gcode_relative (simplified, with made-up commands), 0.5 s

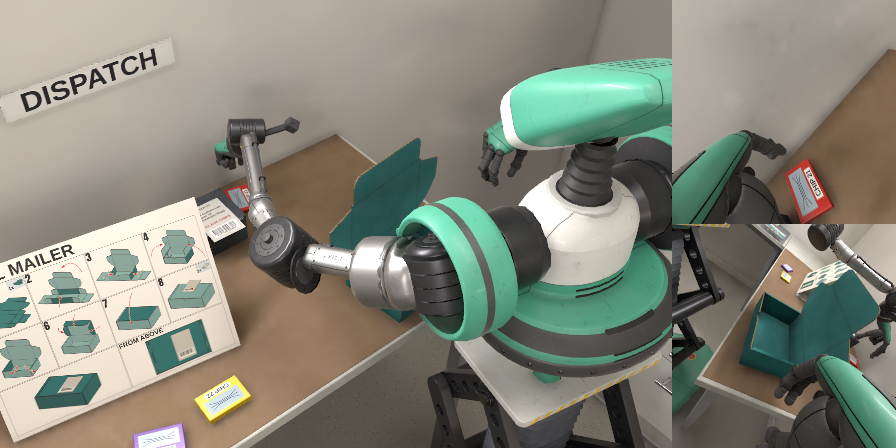R 389 -193 149, 0 0 -100, -2 100 0, 32, tips 15 23 124, 24 70 126, 6 70 125, -10 40 67, -21 40 59. L 686 277 95, -1 0 -100, -100 5 1, 96, tips 15 12 123, 24 -102 126, 6 -106 125, -10 -40 67, -21 -39 60. Base. Camera -513 659 1137, 64 -33 -69, -44 -90 1

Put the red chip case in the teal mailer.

T1 G91 G1 X0.0 Y0.0 Z0.0 A0.0 B0.0 C0.0 S31.4
T2 G91 G1 X8.7 Y2.9 Z-25.4 A0.1 B-0.1 C-0.6 S96.0
